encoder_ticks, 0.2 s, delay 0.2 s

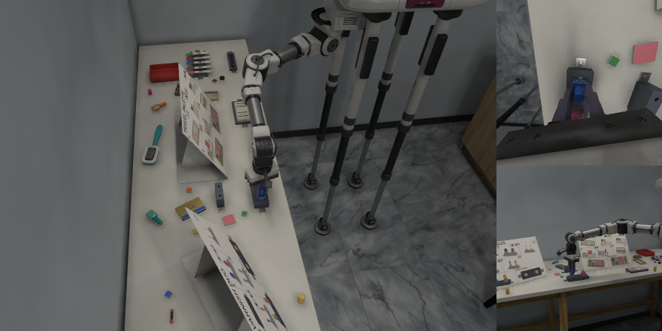R joints -27 93 -101 67 -83 81 -16, 554 553 63, 0 0 -100, 94 34 0, 25. Torso joints 652. Base. Camera 705 1529 1271, -7 -67 -74, -100 9 1
1737,3101,896,2814,1103,2966,1864,25,652,0,0,2048

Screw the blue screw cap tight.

1738,3093,908,2815,1088,2975,1354,25,652,0,0,2048
